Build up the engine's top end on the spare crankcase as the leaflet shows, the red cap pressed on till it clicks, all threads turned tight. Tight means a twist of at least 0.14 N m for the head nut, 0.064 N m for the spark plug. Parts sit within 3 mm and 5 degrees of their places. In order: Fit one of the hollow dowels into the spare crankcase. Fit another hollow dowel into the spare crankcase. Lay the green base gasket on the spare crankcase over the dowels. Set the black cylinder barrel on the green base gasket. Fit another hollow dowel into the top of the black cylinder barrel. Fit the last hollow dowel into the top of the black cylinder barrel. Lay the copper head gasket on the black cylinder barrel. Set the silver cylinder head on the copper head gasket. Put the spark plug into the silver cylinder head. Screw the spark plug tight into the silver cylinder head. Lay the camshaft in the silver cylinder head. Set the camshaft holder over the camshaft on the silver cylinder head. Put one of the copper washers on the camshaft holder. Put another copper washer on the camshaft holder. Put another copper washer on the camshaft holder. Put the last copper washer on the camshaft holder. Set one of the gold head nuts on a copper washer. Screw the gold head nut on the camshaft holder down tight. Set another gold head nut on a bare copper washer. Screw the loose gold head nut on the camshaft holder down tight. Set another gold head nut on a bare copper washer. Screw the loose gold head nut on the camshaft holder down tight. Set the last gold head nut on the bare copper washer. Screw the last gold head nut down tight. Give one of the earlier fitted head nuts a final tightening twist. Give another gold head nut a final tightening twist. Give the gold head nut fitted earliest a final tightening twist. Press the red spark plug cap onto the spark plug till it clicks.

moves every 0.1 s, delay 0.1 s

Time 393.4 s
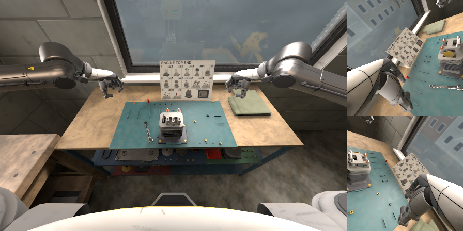C550 R573593363500600500443500582014t516530622i518572624m507547580r489544571e647552278 L427594364500600500442500418017t516472622i517427624m507453580r489456571e353532279 E500550

R499499499 L497521517501484500500t500498500i500502500m499500500r500500501
L496528524501478500500i500501500
L495535531501473500500r500500501
L495540535501470500500
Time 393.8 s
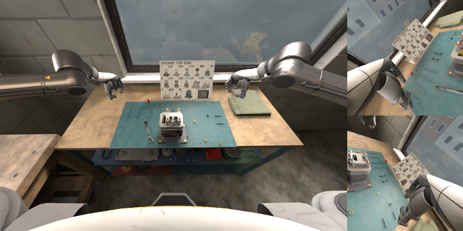C550 R572593363500600500443500582014t516530622i518572624m507547580r489544571e647552278 L426603373500600500465500406014t516470622i518428624m506453580r489456572e356541287 E500550

L495542536502469500500
L495541536502469500500
L494541536502468501500e529537536
L494541536502468501500
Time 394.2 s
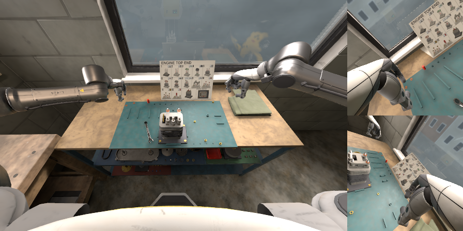C550 R572593363500600500443500582014t516530622i518572624m507547580r489544571e647552278 L424621389501600500510500400014t516470622i518428624m506453580r489456572e365557301 E500550

L495541536502468502500
L495542536502468502500
L494542537502468502500
L494541536501469501500
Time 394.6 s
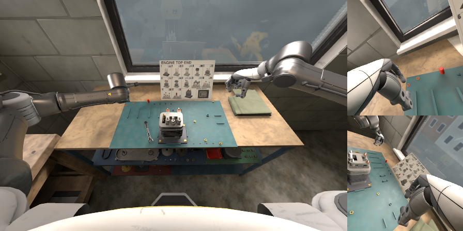C550 R572593363500600500443500582014t516530622i518572624m507547580r489544571e647552278 L421638405499600501554502416014t516470622i518428624m506453580r489456572e382572315 E500550

L495536533501471502500e561527529
R500499498 L496531528502475502500e561522525
L497522520502481502500
L498515512502488501500
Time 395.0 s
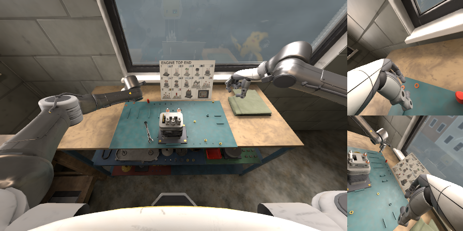C550 R572593363500600500443500582014t516530622i518572624m507547580r489544571e646552277 L419654418498600501582502443014t516470622i518428624m506453580r489456572e405582324 E500550

L498506505501494501500
L498501501501498501500
hold
hold
